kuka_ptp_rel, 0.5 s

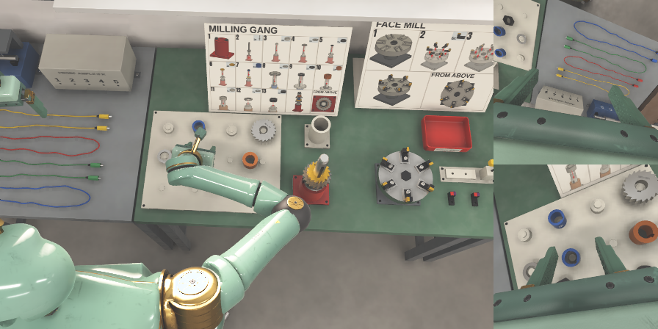R joints 59 48 -75 120 57 -103 -63, 501 -226 103, 60 -15 -79, -25 -97 -1, 59. L joints 135 28 -109 85 162 -116 91, 482 156 415, 0 0 -100, 0 100 0, 110. Torso joints 358. Base. Camera 11 -350 1301, 34 0 -94, -5 -100 -1

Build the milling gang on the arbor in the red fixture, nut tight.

R: PTP_REL {A1 -3.08, A2 -4.29, A3 -2.97, A4 -6.79, A5 -8.57, A6 7.82, A7 -3.57}
